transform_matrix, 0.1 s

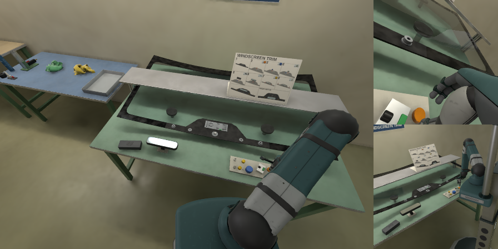R 388 -379 871, 0 0 -100, 63 -77 0, 39, tips 15 20 125, 24 74 126, 6 74 125. Base. Camera 17 169 1750, 64 -3 -77, -5 -100 0
matrix: 0.774 0.633 -0.001 0.388 0.633 -0.774 -0.002 -0.379 -0.002 0.001 -1.000 0.871; gripper: 0.039; thumb: 0.015 0.020 0.125; index: 0.024 0.074 0.126; middle: 0.006 0.074 0.125
base: 0.000 0.000 0.000

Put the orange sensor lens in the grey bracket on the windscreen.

matrix: 0.774 0.633 -0.001 0.387 0.633 -0.774 -0.002 -0.379 -0.002 0.001 -1.000 0.862; index: 0.024 0.074 0.125
